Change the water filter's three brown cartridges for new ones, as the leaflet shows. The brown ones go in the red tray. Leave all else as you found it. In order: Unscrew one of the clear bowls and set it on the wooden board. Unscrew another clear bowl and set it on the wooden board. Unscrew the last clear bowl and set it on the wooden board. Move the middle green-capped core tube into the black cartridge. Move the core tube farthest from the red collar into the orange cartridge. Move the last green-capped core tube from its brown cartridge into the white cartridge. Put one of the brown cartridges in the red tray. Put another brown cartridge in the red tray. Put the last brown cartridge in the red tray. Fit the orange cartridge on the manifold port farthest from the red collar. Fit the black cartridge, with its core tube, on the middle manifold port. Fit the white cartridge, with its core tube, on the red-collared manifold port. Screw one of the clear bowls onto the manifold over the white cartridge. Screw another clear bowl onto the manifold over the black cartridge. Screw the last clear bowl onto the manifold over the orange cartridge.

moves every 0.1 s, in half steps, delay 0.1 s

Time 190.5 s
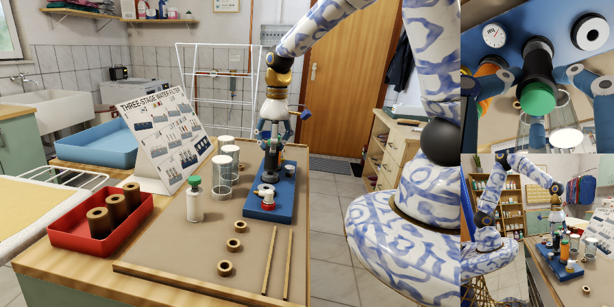C522 R532568437500600500408500461035t500475646i522513646m478512646e573464381

R500524500
R502514501
hold
R500502500
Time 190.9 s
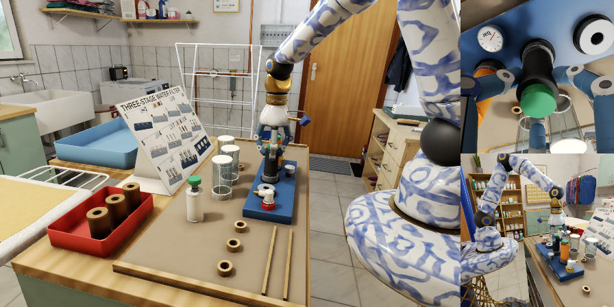C522 R532571437500600500408500461035t500475646i522513646m478513646e572464382

Ri480487489m521489489
hold
R500502500t500512496i485490493m516492493
Rt500504499i494496498m506497498
Rt500499500i500501500m499500500
Rt500499500i501501500m499501500
Rt500498500i501501500m499501500
Rt500498500i502501500m498501500
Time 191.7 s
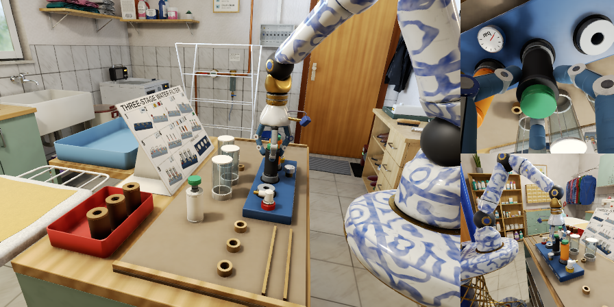C522 R532571437500600500408500461039t500473646i524514646m477514646e572465382

Rt500494500i505502500m495503500
Rt500491500i509504500m491505500
Rt500492500i507504500
hold
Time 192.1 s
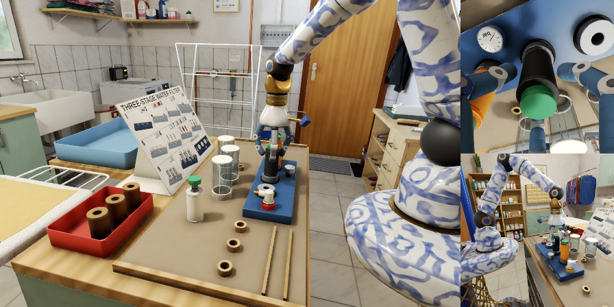C522 R532571437500600500408500461056t500464646i531518646m469518646e572465382

hold
Rt500499500
R500496500
R500480500
R500460500
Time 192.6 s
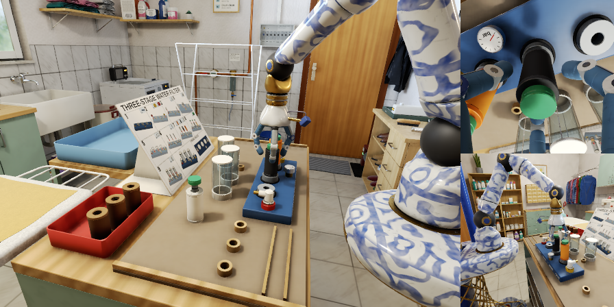C522 R532571437500600500408500461060t500462646i532519646m467519646e573464381

R498438499e527486488
R493430496
R474450481500498500500
R454476463500496500500
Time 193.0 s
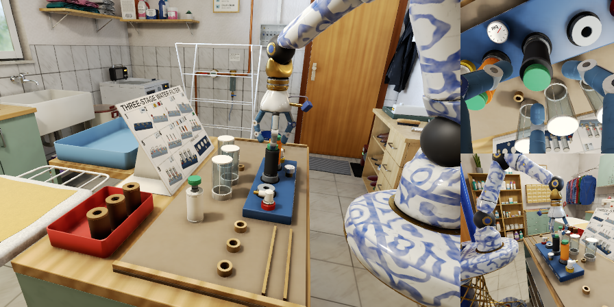C522 R531558436499600500408499461060t500462646i532519646m467519646e578461379

R435498448498494499500
R424510439498494499500
R419514436500494500500
R417514435500494500500
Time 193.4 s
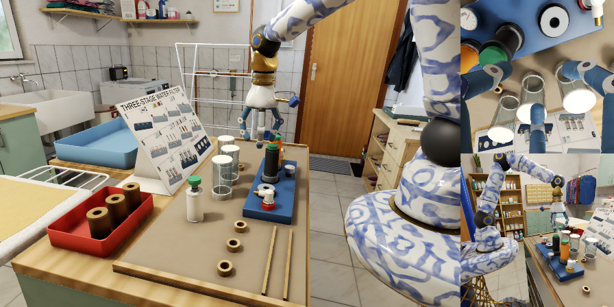C522 R516558425500600500410500457060t500462646i532519646m467519646e572464375

R419514436499494502500e456528473
R419514436499492502500e457530471
R420512434499492502500e457532474
R419512436499494502500
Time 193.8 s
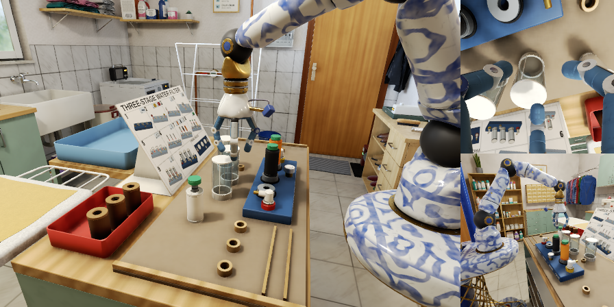C522 R501560412501600500412501453060t500462646i532519646m467519646e564469370

R422514438499494502500
R428512444499494502500
R445510455499494502500
R464506470499494502500
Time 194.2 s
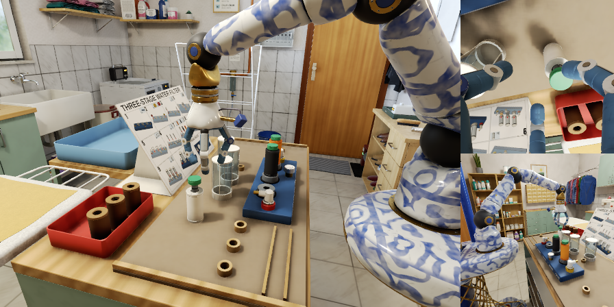C522 R483563398501600500414501448060t500462646i532519646m467519646e553479365

R482502487
R495500497
hold
hold
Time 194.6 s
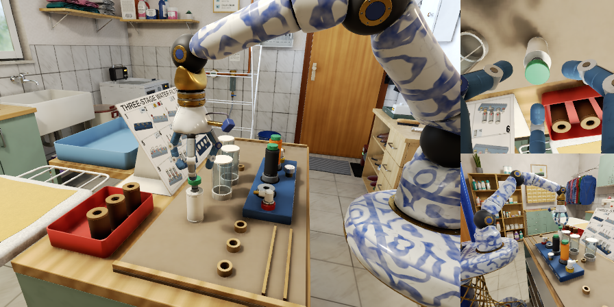C522 R479564395500600500415500447060t500462646i532519646m467519646e552481365

R499514502
R498530503
R499540502502500501500
R502546501
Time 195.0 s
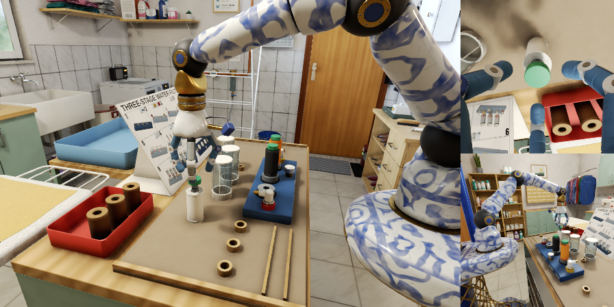C522 R479568395500600500415500447060t500462646i532519646m467519646e550482365

R502548501
R502548501e485516494
R500542500e488516493
R500530500e490512497
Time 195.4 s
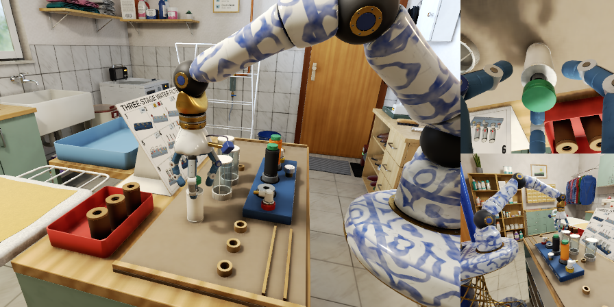C522 R479577395500600500415500447060t500462646i532519646m467519646e548485364

R502516501
hold
hold
hold
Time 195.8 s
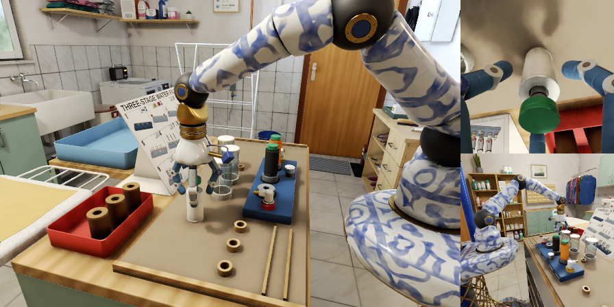C522 R479582395500600500415500447060t500462646i532519646m467519646e547486364

Rt500502500i498499500m502499500
R500500500t500508500i493496500m507496500
Rt500511500i490494500m510494500
Rt500511500i490494500m510494500
Rt500502499i496497499m504498499
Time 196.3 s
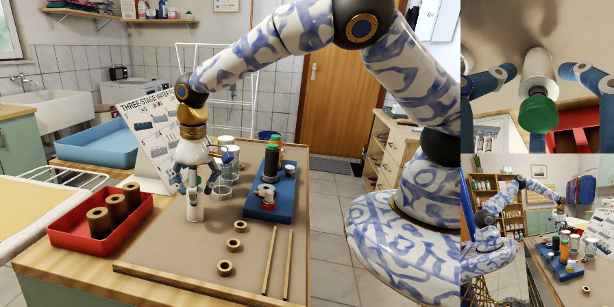C522 R479582395500600500415500447043t500471646i525515646m474515646e547486364

Rt500509497i488493495m511493495
Rt500516493i479488489m520488489
Rt500520492i475486486m525486487
R500496500
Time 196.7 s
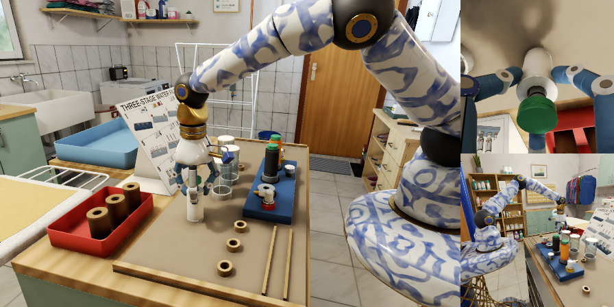C522 R479582395500600500415500447034t500475645i522512645m478512645e547486364

R500480500
R500460500
R505436503
R512422507m523487487
